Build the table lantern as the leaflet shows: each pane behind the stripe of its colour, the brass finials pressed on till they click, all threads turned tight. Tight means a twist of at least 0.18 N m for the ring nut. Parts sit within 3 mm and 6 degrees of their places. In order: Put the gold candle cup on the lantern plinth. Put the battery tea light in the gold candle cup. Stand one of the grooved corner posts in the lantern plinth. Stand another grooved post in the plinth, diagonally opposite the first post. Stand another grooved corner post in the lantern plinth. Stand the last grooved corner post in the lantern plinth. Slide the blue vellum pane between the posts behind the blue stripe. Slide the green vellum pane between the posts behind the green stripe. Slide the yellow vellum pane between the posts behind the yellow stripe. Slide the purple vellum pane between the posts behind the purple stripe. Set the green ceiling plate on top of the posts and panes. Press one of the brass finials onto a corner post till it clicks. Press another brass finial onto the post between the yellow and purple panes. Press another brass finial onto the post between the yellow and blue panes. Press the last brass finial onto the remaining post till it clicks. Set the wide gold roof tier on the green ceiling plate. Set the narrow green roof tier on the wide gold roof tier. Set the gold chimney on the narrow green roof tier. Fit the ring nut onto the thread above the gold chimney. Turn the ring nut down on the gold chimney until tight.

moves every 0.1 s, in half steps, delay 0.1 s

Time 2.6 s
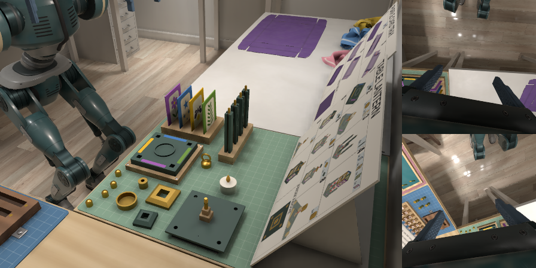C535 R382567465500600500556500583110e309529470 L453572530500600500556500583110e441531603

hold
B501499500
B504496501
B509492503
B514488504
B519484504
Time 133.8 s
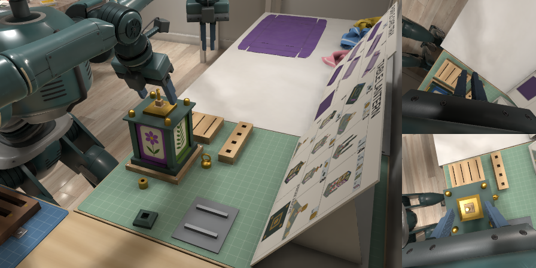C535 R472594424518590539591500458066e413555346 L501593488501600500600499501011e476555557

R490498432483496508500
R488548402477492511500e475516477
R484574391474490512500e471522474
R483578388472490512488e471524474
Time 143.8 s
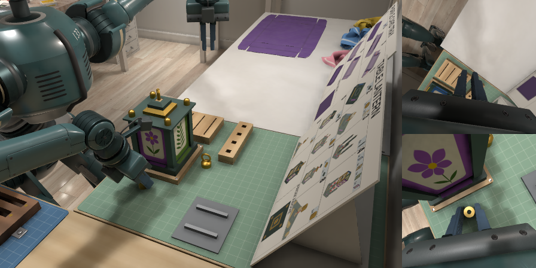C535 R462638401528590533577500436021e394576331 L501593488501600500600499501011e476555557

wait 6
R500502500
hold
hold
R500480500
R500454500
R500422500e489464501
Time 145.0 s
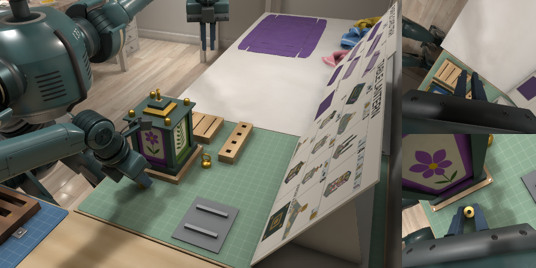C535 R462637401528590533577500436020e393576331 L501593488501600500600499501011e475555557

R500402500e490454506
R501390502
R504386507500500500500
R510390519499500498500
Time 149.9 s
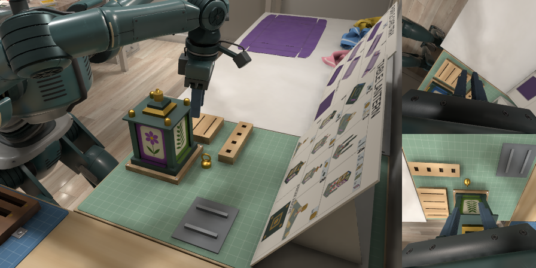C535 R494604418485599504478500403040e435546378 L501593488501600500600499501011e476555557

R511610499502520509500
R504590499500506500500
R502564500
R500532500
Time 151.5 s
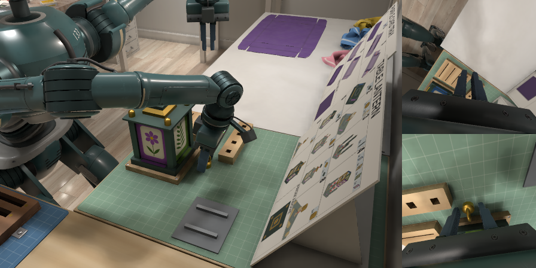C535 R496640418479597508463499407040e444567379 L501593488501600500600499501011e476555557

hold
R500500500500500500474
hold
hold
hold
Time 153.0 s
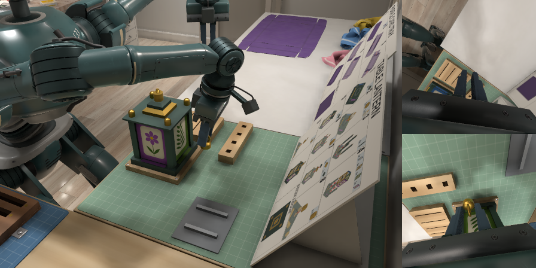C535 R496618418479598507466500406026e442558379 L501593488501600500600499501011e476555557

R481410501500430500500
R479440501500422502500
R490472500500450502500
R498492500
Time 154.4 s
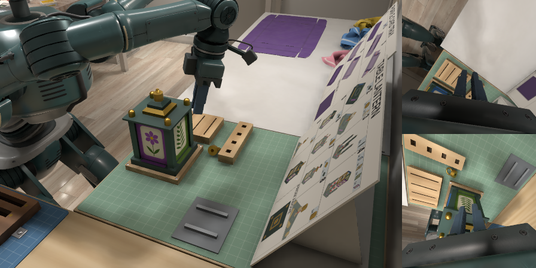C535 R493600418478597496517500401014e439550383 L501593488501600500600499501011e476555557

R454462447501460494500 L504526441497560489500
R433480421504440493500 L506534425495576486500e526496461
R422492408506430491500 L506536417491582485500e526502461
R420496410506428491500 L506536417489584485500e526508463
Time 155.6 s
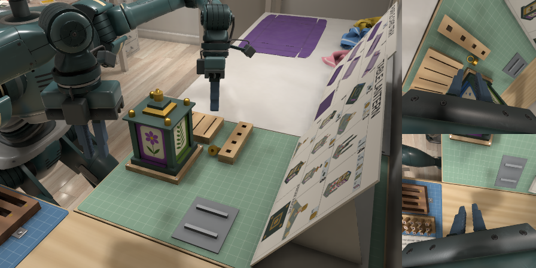C535 R451593370501600497600499493014e385558333 L504614442497595469493469405025e493565531

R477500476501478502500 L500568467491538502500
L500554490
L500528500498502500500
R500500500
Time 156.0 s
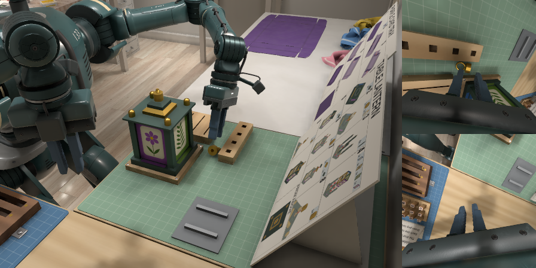C535 R442593361500600500598500519014e378563331 L503629431482592465459461418025e496575523

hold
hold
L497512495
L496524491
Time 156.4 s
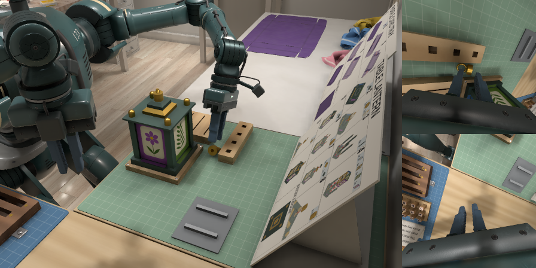C535 R442593361500600500598500518014e378563331 L503631431482592465459460418025e496575523

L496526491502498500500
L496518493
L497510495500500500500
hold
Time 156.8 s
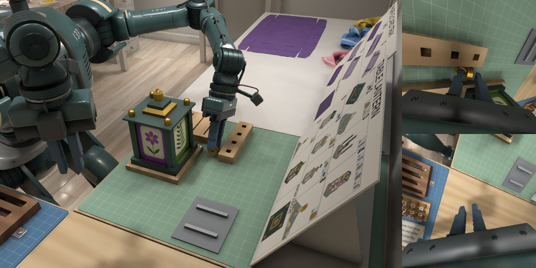C535 R442593361500600500598500518014e378562331 L502636429482592465460461417025e497577521

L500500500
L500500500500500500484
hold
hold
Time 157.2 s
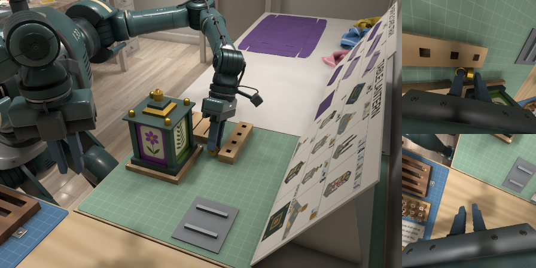C535 R442593361500600500598500518014e378562331 L502636429482592465460461417018e497578521

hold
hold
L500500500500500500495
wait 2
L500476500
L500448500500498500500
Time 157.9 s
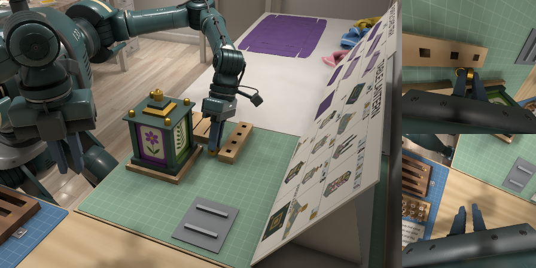C535 R442593361500600500598500518014e378562331 L502635429482592466460461417014e497578521

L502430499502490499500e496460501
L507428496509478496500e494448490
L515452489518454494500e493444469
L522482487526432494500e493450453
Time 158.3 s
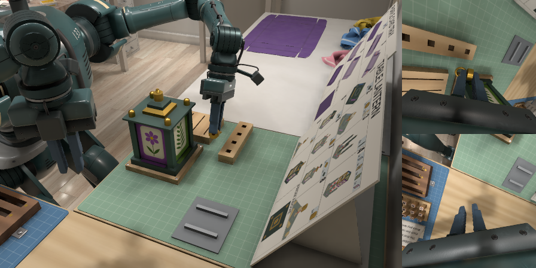C535 R442593361500600499598500518014e378562331 L503621428488594468470466411014e496570521

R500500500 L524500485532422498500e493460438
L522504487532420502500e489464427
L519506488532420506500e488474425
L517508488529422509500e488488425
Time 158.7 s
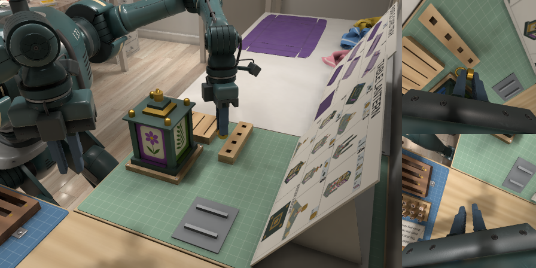C535 R442593361500600499598500518014e378562331 L508621425501599488526488404014e494560508

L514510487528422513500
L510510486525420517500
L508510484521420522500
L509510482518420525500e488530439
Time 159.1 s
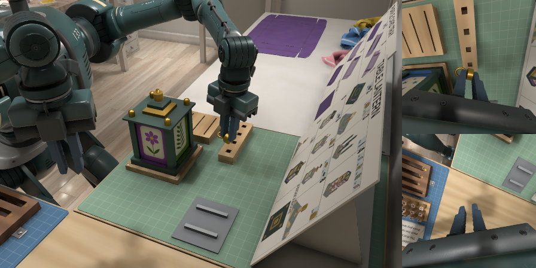C535 R442593361500600499598500518014e378562331 L511623422491599506576511436014e492561491

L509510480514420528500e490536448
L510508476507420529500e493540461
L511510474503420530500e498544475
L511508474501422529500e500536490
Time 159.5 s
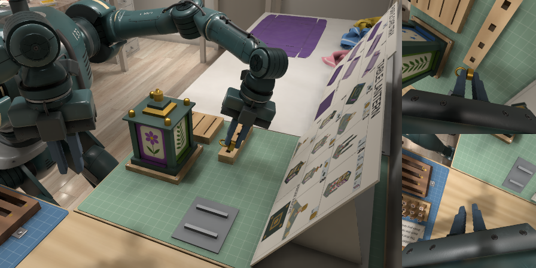C535 R442593361500600499598500518014e378562331 L513625418465594502594535492014e490569480

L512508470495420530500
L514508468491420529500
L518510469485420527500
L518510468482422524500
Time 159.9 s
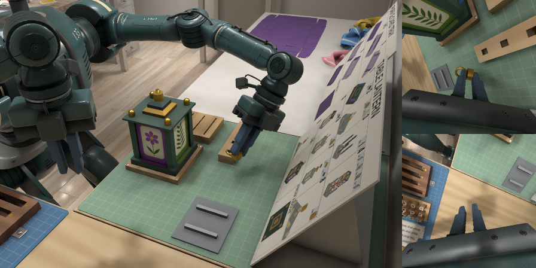C535 R442593361500600500598500518014e378562331 L515626412453585476576553537014e492576482

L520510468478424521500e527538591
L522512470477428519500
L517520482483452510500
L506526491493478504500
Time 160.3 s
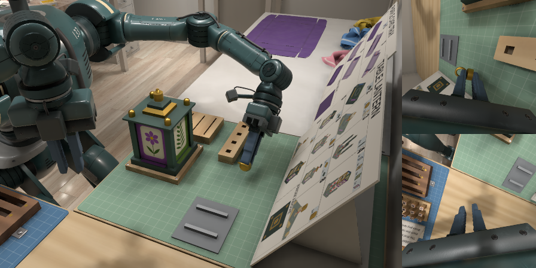C535 R442593361500600499598500518014e378562331 L520630405466570437533572561014e497583500

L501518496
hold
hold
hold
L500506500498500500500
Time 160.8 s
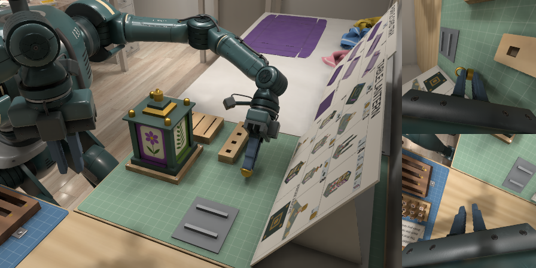C535 R442593361500600500598500518014e378562331 L521633404469568434529573562014e498586503

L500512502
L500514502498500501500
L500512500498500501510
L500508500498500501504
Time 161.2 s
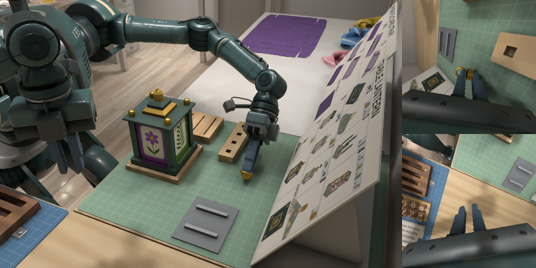C535 R442593361500600500598500518014e378562331 L521635404469567433529574561014e498588504

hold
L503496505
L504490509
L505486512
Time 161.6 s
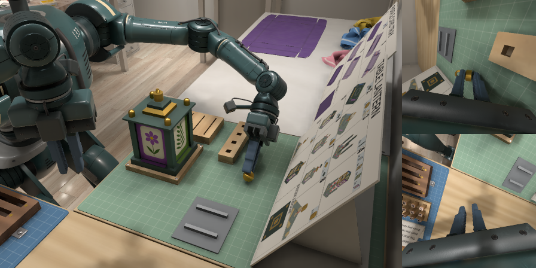C535 R442593361500600500598500518014e378562331 L521635405468566432529575560018e498589504

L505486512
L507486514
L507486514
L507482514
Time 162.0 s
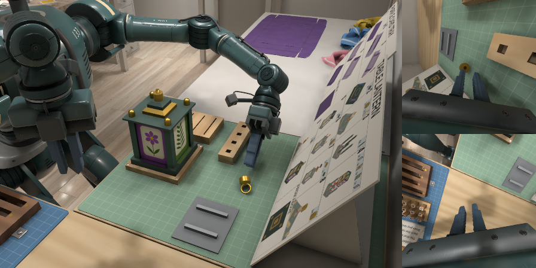C535 R442593361500600500598500518014e378562331 L522632407468566432529575560018e498587506

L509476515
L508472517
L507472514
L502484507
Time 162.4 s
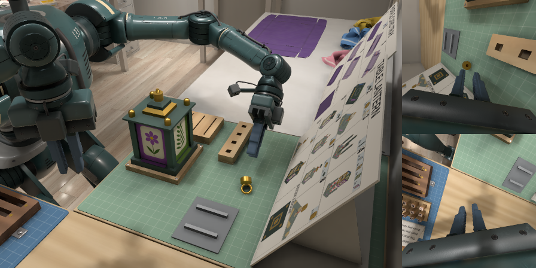C535 R442593361500600500598500518014e378562331 L524627411469566432529575560018e498585509

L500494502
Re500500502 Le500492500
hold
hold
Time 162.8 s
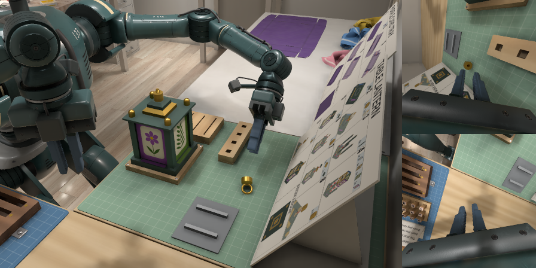C535 R442593361500600500598500518014e378562331 L524625412468566432529575560018e498583510

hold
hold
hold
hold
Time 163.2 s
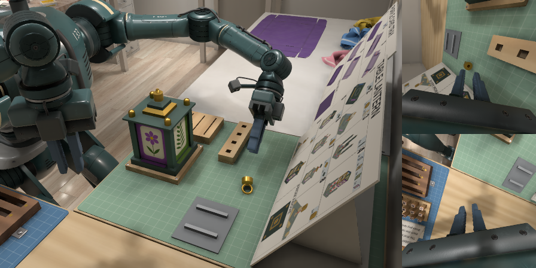C535 R442593361500600500598500518014e378562331 L524625412468566432529575560018e498583510

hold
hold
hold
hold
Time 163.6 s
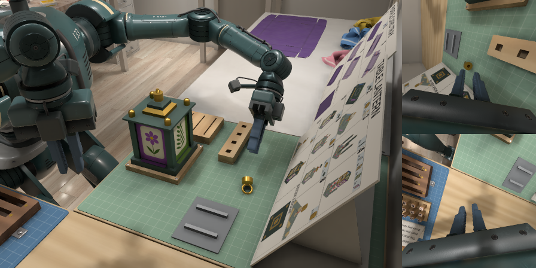C535 R442593361500600500598500518014e378562331 L524625412468566432529575560018e498583510

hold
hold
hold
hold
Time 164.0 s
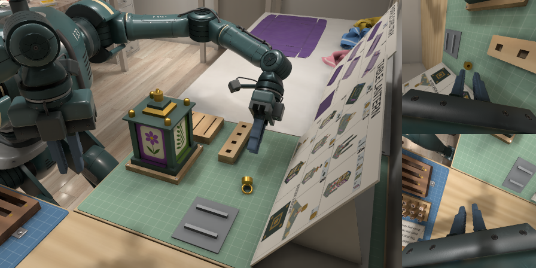C535 R442593361500600500598500518014e378562331 L524625412468566432529575560018e498583510

hold
hold
R517506506506522500526 L497474512502506499500
R535514515510546500500 L490450531507512496500
R554522522514568501500 L477442566517526488500
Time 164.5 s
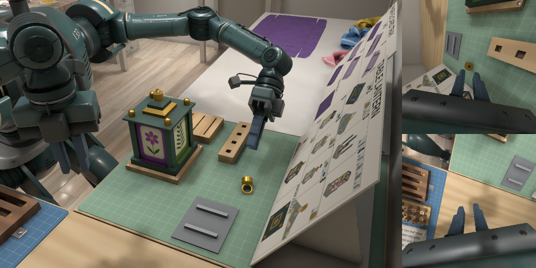C535 R445594362500600503600500507024e378562331 L523621413467568434531574560018e498582510

R567528527517584504500 L466448603527542482500e492438539
R573530531521592507500 L461452622530550479500
R573530531522592510500 L460458626529552474500
R573528529521592514500 L462460627528554472500
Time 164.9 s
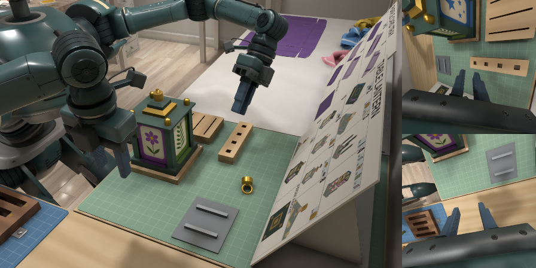C535 R459600368501599516584508447040e389561333 L516610436462583460559555559018e496570519

R571528528522590518500e551496517 L464460625524554469500e476456564
R573530531523592522500 L466458628521554466500e469460575
R573528531523590524500 L467458624517552465500e464470580
R573528529522588528500 L467456622513552464500
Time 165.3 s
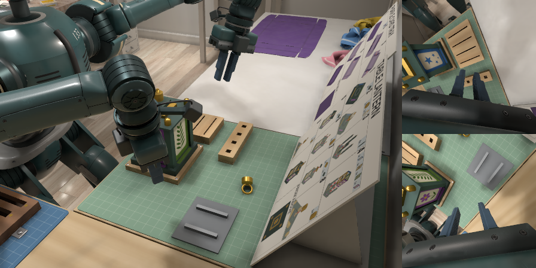C535 R475606375502595531529529409040e400561337 L508601463475596488589528537018e491561534

R573528529523588533500 L471458616511552464500
R573528531524586535500 L476464595508544469500
R573528529524584537500 L483474566503530478500
R574528527525582541500 L491486535500516490500
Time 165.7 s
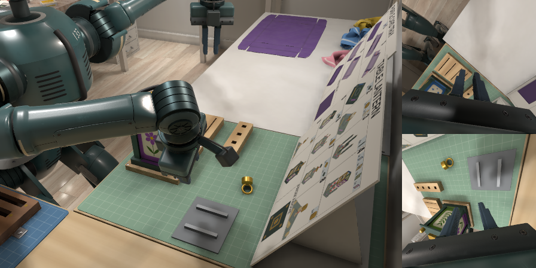C535 R491612382504589546460543419040e414564343 L502593485498600499600502505018e481560552

R571526528524580543500
R573528529525578548500 L500502500502502500500
R571528528525574550500
R567532527523568549500
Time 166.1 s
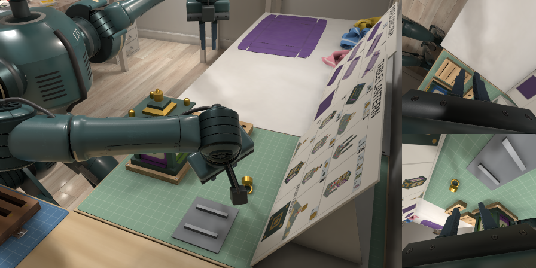C535 R508618388506581559410530468040e428570352 L501592488501600500600499501018e479561556

R562534524521562547500
R546542516518546535500
R525552506510524519500
R510542500502510507500
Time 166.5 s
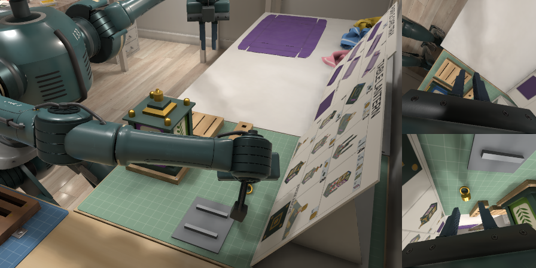C535 R519627393507573568400502508040e441580368 L501592488500600500600500501018e479561556

R502520500
hold
hold
hold
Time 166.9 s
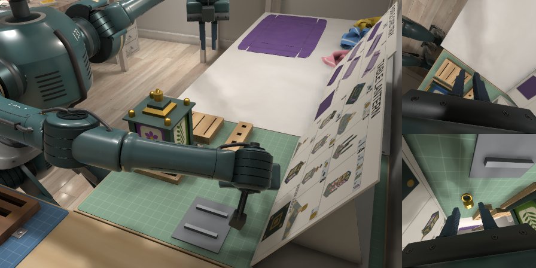C535 R519631393507573568401500511040e442584370 L501592488500600500600500501018e479561556

hold
hold
R500498498
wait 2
R501502502
R502516515500498500500
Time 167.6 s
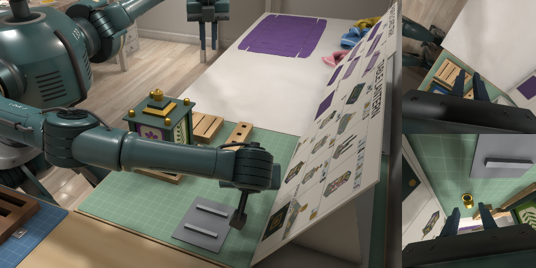C535 R520631393507573568401500511040e442584370 L501592488500600500600500501018e479561556

R504530526
R503532528
R502524523
R501512513
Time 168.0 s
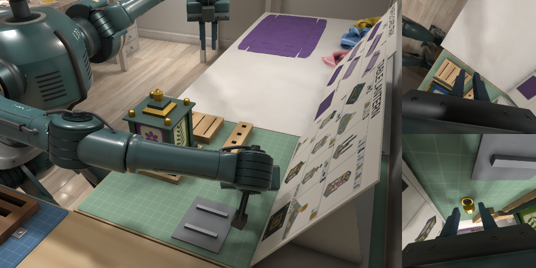C535 R520636397507573568400500510040e443587372 L501592488500600500600500501018e479561556

hold
hold
R500500498500500500474
hold
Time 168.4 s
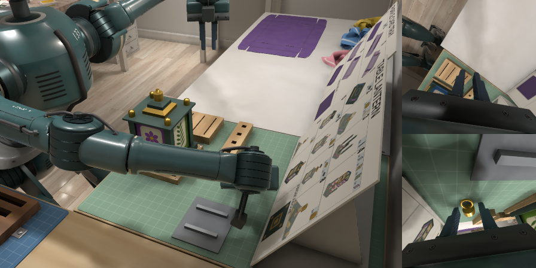C535 R520637399507573568400500510040e443587372 L501592488500600500600500501018e479561556

hold
hold
hold
hold
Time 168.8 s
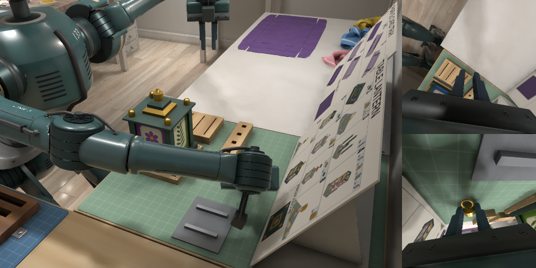C535 R520637399507573568400500510025e443587372 L501592488500600500600500501018e479561556

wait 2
R500474500
R498452500501496496500
R494450499498480475500
R492462500496462451500e468462449
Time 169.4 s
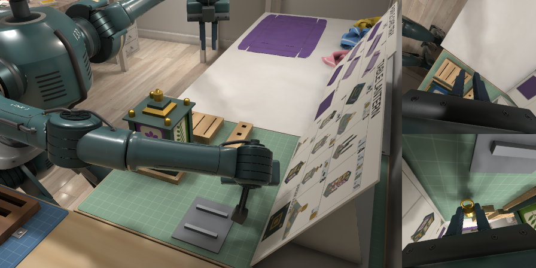C535 R520632399507573568400501509024e442584371 L501592488500600500600500501018e479561556

R490476500492450434500e465472444
R488490499489444427500e458492444
R486496499487444427500
R486496497486444426500
